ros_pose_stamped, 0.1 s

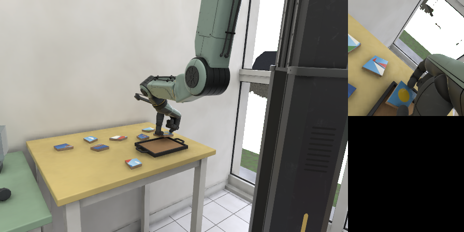R 290 -405 801, 0 0 -100, -55 -84 0, 26, tips 22 25 129, 22 87 131, 8 54 76, -14 52 68. Camera 94 597 1138, 16 -96 -24, -98 -17 4
pose: {position: {x: 0.2897, y: -0.4047, z: 0.8006}, orientation: {x: 0.959, y: -0.285, z: 0.003, w: 0.001}}
gripper: {position: 0.0261}
thumb: {thumb_x: 0.0221, thumb_y: 0.0255, thumb_z: 0.1293}
index: {index_x: 0.0222, index_y: 0.0873, index_z: 0.1311}
middle: {middle_x: 0.0078, middle_y: 0.0539, middle_z: 0.0761}
ring: {ring_x: -0.0142, ring_y: 0.0521, ring_z: 0.0676}

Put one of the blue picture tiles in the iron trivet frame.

pose: {position: {x: 0.2912, y: -0.4022, z: 0.7965}, orientation: {x: 0.959, y: -0.284, z: 0.000, w: -0.001}}
gripper: {position: 0.0108}
thumb: {thumb_x: 0.0231, thumb_y: 0.0422, thumb_z: 0.1239}
index: {index_x: 0.0251, index_y: 0.0714, index_z: 0.1245}
middle: {middle_x: 0.0078, middle_y: 0.0534, middle_z: 0.0766}
ring: {ring_x: -0.0143, ring_y: 0.0522, ring_z: 0.0676}
